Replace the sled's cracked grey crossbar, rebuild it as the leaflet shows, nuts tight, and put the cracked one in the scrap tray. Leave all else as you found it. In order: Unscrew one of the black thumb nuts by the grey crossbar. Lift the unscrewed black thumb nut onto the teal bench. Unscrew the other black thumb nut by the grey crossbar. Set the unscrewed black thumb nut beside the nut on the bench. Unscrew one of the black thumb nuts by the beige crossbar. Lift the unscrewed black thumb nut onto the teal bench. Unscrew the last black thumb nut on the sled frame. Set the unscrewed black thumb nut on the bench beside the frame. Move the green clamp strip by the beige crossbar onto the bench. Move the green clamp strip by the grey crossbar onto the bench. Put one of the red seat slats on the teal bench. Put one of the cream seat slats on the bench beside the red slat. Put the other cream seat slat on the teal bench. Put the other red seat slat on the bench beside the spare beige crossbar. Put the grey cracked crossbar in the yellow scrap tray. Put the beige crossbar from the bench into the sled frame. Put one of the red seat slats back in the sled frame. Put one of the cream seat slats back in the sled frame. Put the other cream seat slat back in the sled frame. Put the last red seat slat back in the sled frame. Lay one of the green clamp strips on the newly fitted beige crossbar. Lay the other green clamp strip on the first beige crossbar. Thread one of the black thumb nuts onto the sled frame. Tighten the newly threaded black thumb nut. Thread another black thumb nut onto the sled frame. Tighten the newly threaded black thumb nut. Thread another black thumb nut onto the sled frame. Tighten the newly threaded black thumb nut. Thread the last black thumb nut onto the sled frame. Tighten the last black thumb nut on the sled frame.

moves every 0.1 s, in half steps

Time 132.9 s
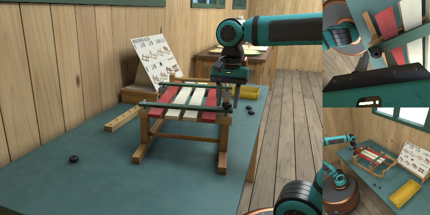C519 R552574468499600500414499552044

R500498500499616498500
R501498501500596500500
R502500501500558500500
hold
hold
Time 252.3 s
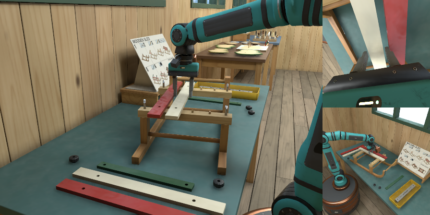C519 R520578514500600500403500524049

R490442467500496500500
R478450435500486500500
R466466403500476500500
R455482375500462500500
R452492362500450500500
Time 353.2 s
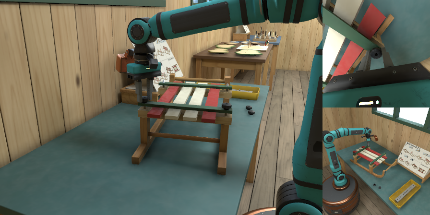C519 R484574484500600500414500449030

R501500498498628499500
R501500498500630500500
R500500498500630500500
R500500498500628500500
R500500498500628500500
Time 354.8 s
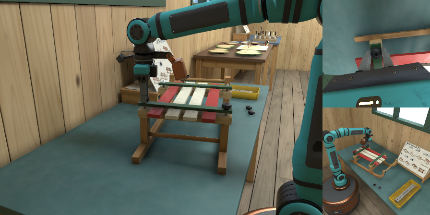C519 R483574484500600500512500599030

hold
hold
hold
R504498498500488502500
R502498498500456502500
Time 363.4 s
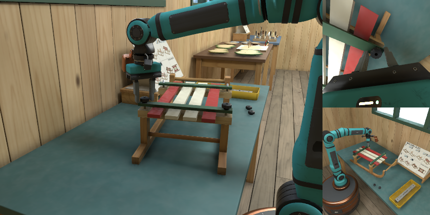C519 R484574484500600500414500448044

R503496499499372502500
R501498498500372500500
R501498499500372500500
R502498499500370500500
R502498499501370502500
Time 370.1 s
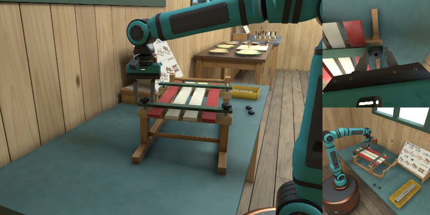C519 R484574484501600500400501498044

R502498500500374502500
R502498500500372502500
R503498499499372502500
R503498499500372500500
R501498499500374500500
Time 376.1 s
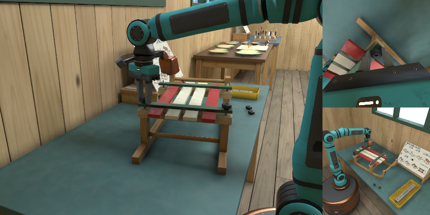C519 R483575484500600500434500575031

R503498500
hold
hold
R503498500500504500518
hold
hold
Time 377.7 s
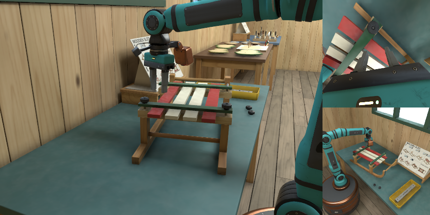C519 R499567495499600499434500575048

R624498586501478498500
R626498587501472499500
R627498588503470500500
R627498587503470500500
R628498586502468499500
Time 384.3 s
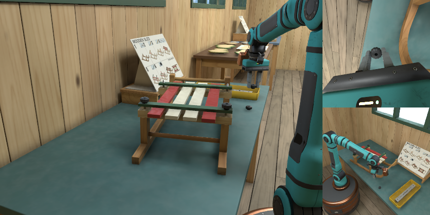C519 R608586572500600501401500489030

R454368459498498500500
R445390452498492500500
R443424451498460500500
R451452457500426502500
R460474464500398502500
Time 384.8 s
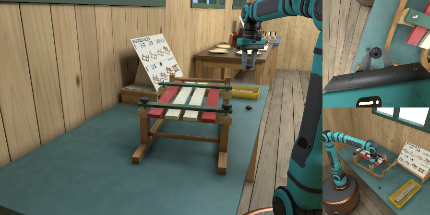C519 R596560562501600500405501468030

R468486470499388502500
R471494473499384502500
R472496475499384502500
R471498475498384501500
R472498475500382500500
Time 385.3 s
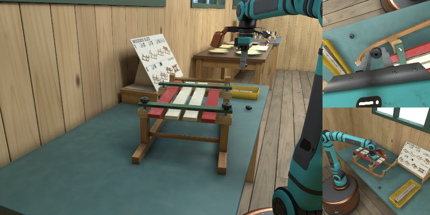C519 R589558556500600500467500406030

R472498474500382500500
R472498474500384500500
R473498473500384500500
R471498473498384500500
R473496473497384501500
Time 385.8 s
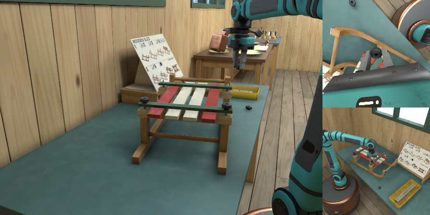C519 R582558550500600500556500417030

R472498474499384502500
R470498473500382500500
R467500470500386500500
R459506463500410500500
R456512461500440500500
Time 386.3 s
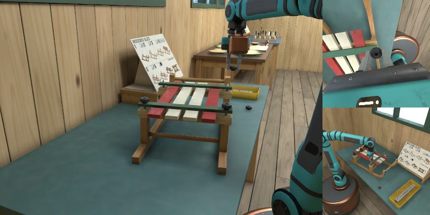C519 R574559544500600500600500490030

R467520469500470500500
R482524482
R496518494
hold
hold
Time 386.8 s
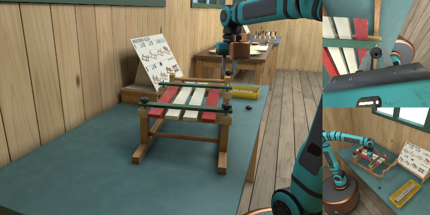C519 R570563541500600500600500504030

hold
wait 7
R500512498
R500526496
R500538496
R502540498
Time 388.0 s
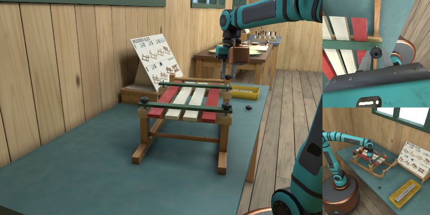C519 R569568540500600500600500504030

R502534498
R502524498
R500512498
hold
hold
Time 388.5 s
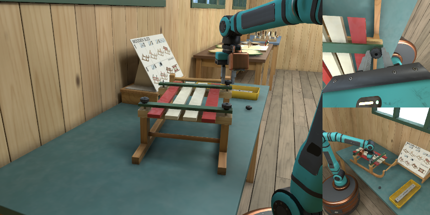C519 R569573540500600500600500504030

hold
R502502498
R502508498500506500500
R502508498500532500500
R502502498500566500500
R502502498500598500500
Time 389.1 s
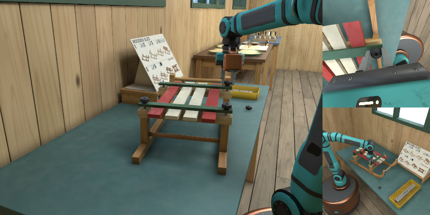C519 R569574540500600500598500478030

R502502498500618500500
R502502499500626500500
R504502498500628500500
R503502497500628500500
R504502498500630500500
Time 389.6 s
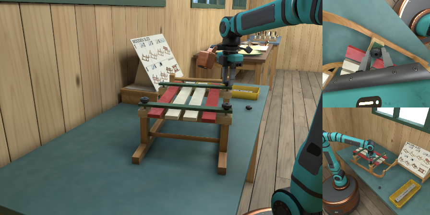C519 R569574540500600500536500407030

R504502497500630500500
R503502497500630500500
R504502496500628500500
R503502495500628500500
R503502497500628500500
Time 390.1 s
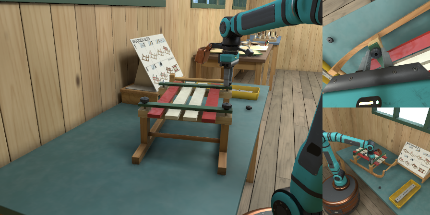C519 R569574540499600500440500420030

R502502496500630500500
R502502496499630499500
R502502497498630499500
R502502496498628499500
R501502496500628500500
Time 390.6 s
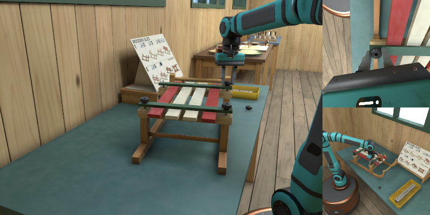C519 R569574540500600500400500509030

R502502496500630500500
R501502496500630500500
R500502496498630501500
R499502496498628501500
R501502496499628501500
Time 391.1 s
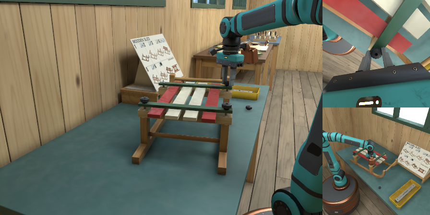C519 R570574540500600500455500589030

R500502496500628500500
R501502496498630499500
R500502498498630500500
R500502498498628502500
R500502498498620500500
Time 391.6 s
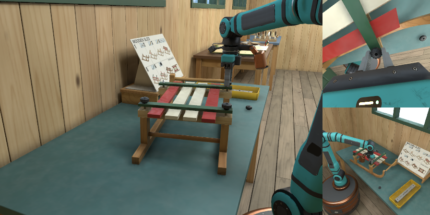C519 R570574540500600500551500586030

R501502497498606501500
R500502497498572501500
R501502499499536501500
hold
hold
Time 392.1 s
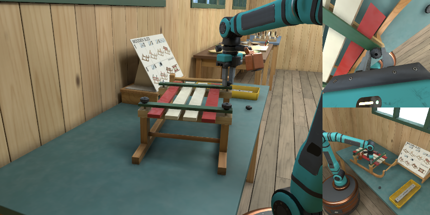C519 R570574540500600500581500558030

hold
R501502498500502500514
hold
hold
hold
R501496498500488500500
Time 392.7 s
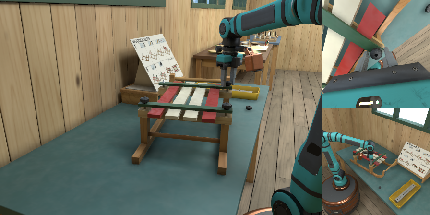C519 R570575540500600500582500558044

R501496498500458500500
R501496498500424500500
R501496498502394501500
R500496497501378501500
R501498497500370500500
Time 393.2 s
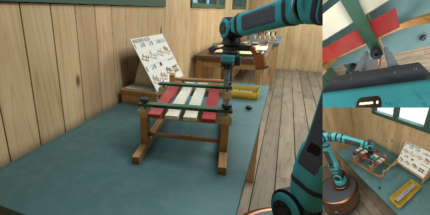C519 R569574540500600500535500594044

R501498497500370500500
R502498498500370500500
R502496498502370500500
R501496498502368501500
R501496498502368501500
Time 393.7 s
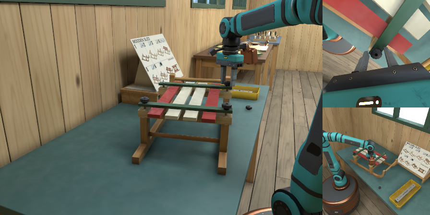C519 R569574540500600500437500578044

R503498497502368501500
R503498497501370502500
R501498497501370502500
R501496498500370500500
R502496498500370500500
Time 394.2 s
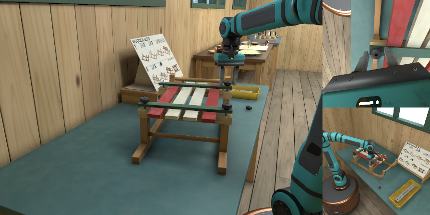C519 R569574540500600500401500485044

R502496498502370500500
R501498498501368503500
R501498498499368502500
R501498499500370500500
R502496499500370500500
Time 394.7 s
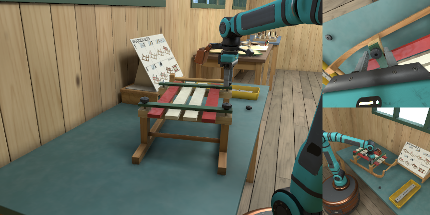C519 R569574540500600500463500407044

R501496497500370500500
R502496498500374500500
R502498498500386500500
R502498499500412500500
R501498498500448500500
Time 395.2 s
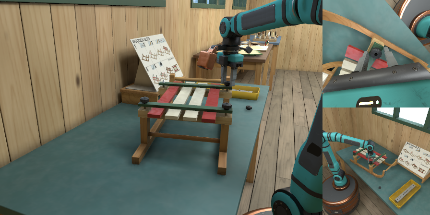C519 R570574540500600501552500415044

hold
hold
hold
R501498498499502502460
R501498498499500502460
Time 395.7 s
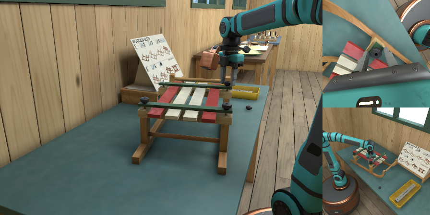C519 R569574540500600500560500420034

R501498498500500500466
hold
R502498497500502500500
R502498497500526500500
R502498497500558500500
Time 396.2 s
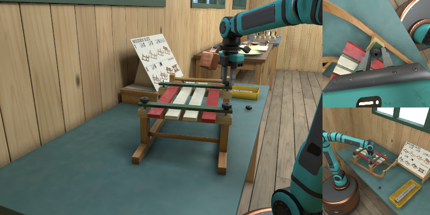C519 R569574540500600500556500417030

R502498497500594500500
R502498496500616500500
R503498497500628500500
R502498498500630500500
R502498498500632500500
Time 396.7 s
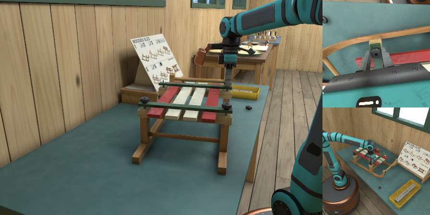C519 R569574540500600500474500404030

R501498498500632500500
R503498496500632500500
R502498496500630500500
R503498497499630502500
R502498496499632502500
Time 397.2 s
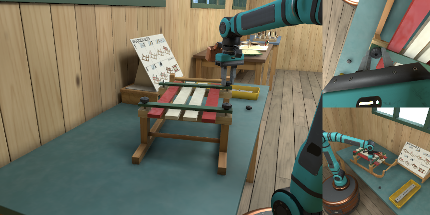C519 R569574540500600500404500474030

R501498496500632500500
R502498496498632500500
R501498496498630500500
R501498497498630501500
R501498497500630500500
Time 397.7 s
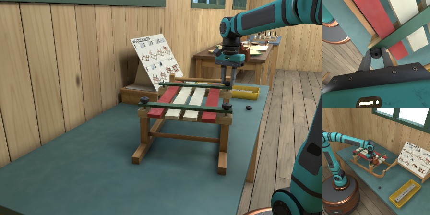C519 R570574540500600500428500570030

R501498496500632500500
R502498497500632500500
R501498496500632500500
R501498496500630500500
R502498498498630500500
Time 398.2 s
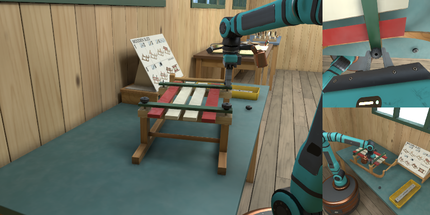C519 R570574540500600500524500597030

R501498498498620500500
R501500497500604500500
R500498497498570501500
hold
hold
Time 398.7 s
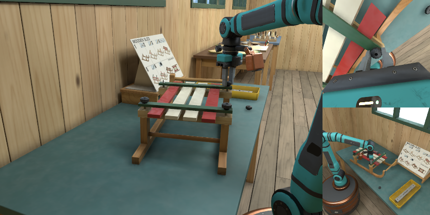C519 R570574540500600500581500558030

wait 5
R501500496
hold
hold
R501500496500500500514
hold
hold
hold
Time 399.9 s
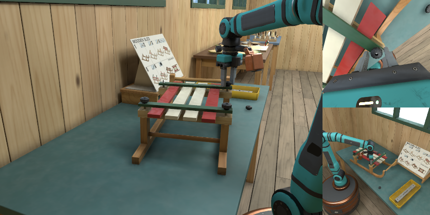C519 R569575540500600500581500558044

R501496498499488502500
R501496498499458502500
R501496498500424500500
R501498498500396500500
R501498499500380500500
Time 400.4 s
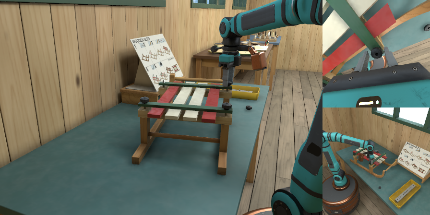C519 R569574540500600500552500585044

R502498499501372502500
R501498497503368501500
R502498498502368500500
R500498498502368500500
R501496498502370501500
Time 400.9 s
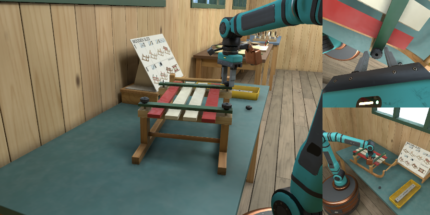C519 R569574540500600499454500589044

R501496498502370501500
R503496497502370501500
R502498499500370500500
R501498497500370500500
R501498498502368499500
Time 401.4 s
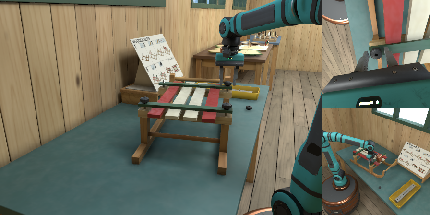C519 R569574540500600499401500516044

R502498498502368502500
R502498498500370502500
R501498498499370502500
R501496498500370500500
R501496499501368501500
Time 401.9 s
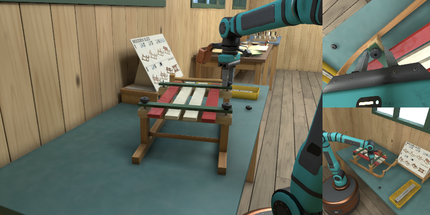C519 R569574540500600500444500417044

R502496499500368500500
R501498497500370500500
R502498498500376500500
R502498498500388500500
R502498499498410500500
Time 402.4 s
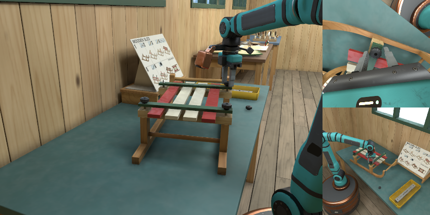C519 R569574540500600501540501408044

R501498498498448499500
hold
hold
hold
R501498498500500500460
R501498498502500501460
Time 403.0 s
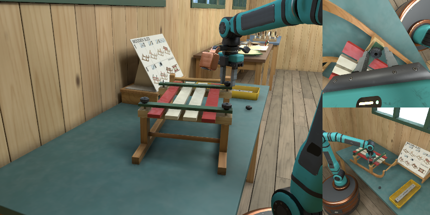C519 R569574540500600500560500420044

R501498498502500501460
hold
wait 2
R502496497500500500490
R502496497500500500490
R502496497500502500490
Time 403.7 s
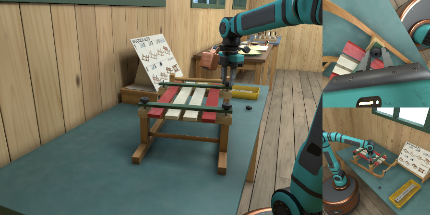C519 R569574540500600500560500420030

R502498497500526500500
R502498497500558500500
R502498497500592500500
R502498496500616500500
R503498497500628500500
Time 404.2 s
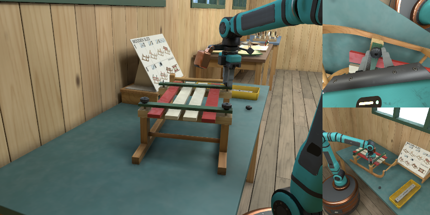C519 R569574540500600500524500403030

R503498496500632500500
R502498496498632500500
R503498495498632501500
R502498495498632501500
R502498496500632500500
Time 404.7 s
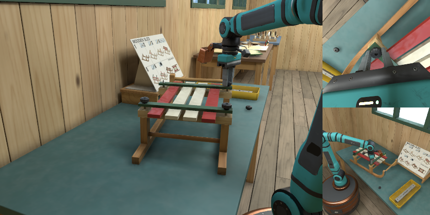C519 R569574541500600500422500437030

R502498494500632500500
R501498494500632500500
R502498494500632500500
R500498494498632500500
R501498494498632500500
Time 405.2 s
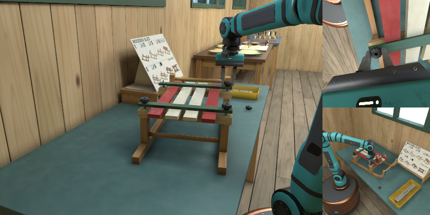C519 R570574541500600500406500534030

R500498494498632501500
R499498494498634501500
R500498494499634501500
R499498494499632502500
R500498496499632502500
